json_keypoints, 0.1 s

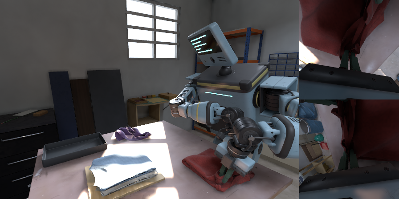R 356 265 922, 10 38 -92, 1 -92 -38, 7. L 486 256 919, 7 -25 -97, -1 97 -25, 7. Base. Camera 976 518 1330, -53 -82 -22, -83 55 -2
{"right": {"points": [344.0, 219.0, 1032.0, 356.4, 277.2, 926.9, 356.6, 251.9, 916.5]}, "left": {"points": [477.9, 285.6, 1034.8, 486.3, 268.4, 915.6, 486.6, 242.6, 922.3]}, "base": [0.0, 0.0, 0.000]}

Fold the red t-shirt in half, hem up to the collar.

{"right": {"points": [344.0, 219.0, 1031.9, 356.3, 280.6, 928.2, 356.5, 248.9, 915.1]}, "left": {"points": [478.0, 285.6, 1034.6, 486.3, 272.2, 914.4, 486.8, 238.7, 923.1]}, "base": [-0.1, 0.1, 0.000]}
